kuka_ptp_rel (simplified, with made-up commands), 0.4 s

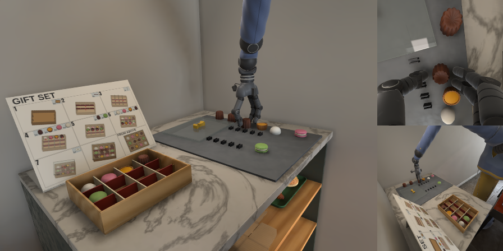R joints 23 121 -120 82 3 36 -123, -149 -1065 903, 1 0 -100, -94 -34 0, 55, tips 0 -38 176, 15 39 178, -15 39 177. Torso joints 727. Base. Camera 308 -107 1225, -18 -94 -30, -98 21 -6

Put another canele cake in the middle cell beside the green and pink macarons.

PTP_REL {A1 -0.12, A2 0.00, A3 0.08, A4 0.28, A5 -0.06, A6 -0.45, A7 0.07}
GRIP(35.6)
SET_thumb({thumb_x 0.0, thumb_y 13.0, thumb_z -3.2})
SET_index({index_x 0.0, index_y -8.6, index_z -2.2})
SET_middle({middle_x 0.0, middle_y -9.3, middle_z -2.2})
